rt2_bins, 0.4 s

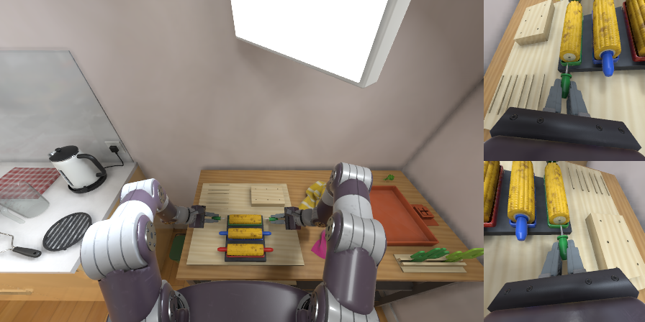R 453 -148 59, 29 71 -64, 91 0 41, 16. L 454 135 60, 28 -71 -65, -91 2 -42, 16. Base. Camera 27 1 854, 72 1 -69, 1 -100 0

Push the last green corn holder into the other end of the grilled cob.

0 127 129 127 128 128 128 255 127 127 128 128 130 130 255 128 128 128
